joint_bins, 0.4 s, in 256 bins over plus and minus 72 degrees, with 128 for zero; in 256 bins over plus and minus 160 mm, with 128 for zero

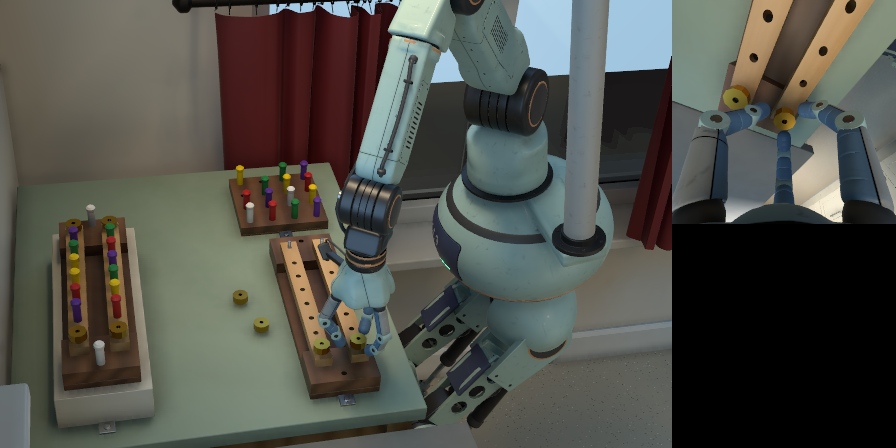R joints -46 26 111 -11 37 -123, 301 332 71, 0 0 -100, -100 5 0, 38, tips 0 -27 146, 23 13 146, -23 13 146. Torso joints 242. Base. Camera 659 1476 1155, -21 -78 -59, -97 22 5

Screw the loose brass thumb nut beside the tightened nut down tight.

128 128 128 127 128 63 39 128 136 129 122 124 129 135 124 129 128 128 128 128
